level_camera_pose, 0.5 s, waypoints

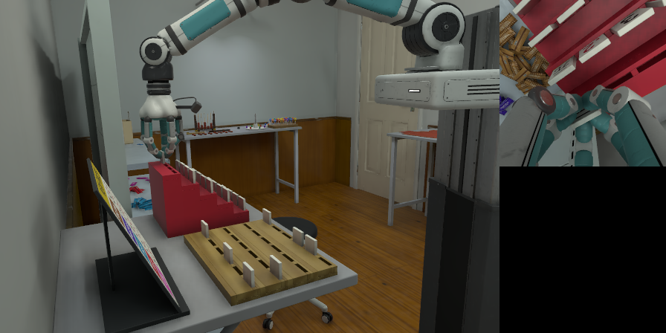R -233 166 958, -2 100 0, -90 -2 -43, 12, tips 0 -12 145, 12 -6 146, 8 13 146, -7 13 146, -12 -6 145. Camera 324, -1 22 98, 100 3 0
R442541489498600500410498457012t500500500i500500500m500500500r500500500l500500500

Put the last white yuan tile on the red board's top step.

R442542490498600499409498457020t500492501i506500500m504503500r496503500l494500501
